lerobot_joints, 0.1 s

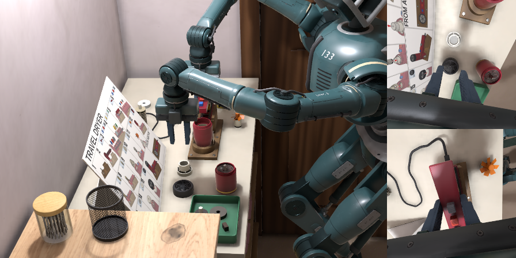R joints 124 17 -122 89 -56 73 159, 477 -68 126, 0 -1 -100, -98 20 0, 34. L joints 104 31 -94 70 -79 96 -62, 562 194 149, 1 -1 -100, -98 20 -1, 31. Torso joints 276. Base. Camera 561 1622 1077, -2 -85 -53, -100 7 -7
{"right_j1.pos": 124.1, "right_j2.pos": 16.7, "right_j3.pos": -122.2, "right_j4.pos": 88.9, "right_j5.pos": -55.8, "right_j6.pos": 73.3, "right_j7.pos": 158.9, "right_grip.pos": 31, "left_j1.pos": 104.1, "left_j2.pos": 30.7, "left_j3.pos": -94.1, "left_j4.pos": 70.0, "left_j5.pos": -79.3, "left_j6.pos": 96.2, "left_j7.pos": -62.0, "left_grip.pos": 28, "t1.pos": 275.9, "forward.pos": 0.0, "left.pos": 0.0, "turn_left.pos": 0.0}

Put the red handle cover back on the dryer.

{"right_j1.pos": 123.5, "right_j2.pos": 15.3, "right_j3.pos": -122.2, "right_j4.pos": 89.6, "right_j5.pos": -55.9, "right_j6.pos": 71.7, "right_j7.pos": 160.7, "right_grip.pos": 22, "left_j1.pos": 104.1, "left_j2.pos": 30.7, "left_j3.pos": -94.2, "left_j4.pos": 70.1, "left_j5.pos": -79.4, "left_j6.pos": 96.1, "left_j7.pos": -61.8, "left_grip.pos": 28, "t1.pos": 277.0, "forward.pos": 0.0, "left.pos": 0.0, "turn_left.pos": 0.0}
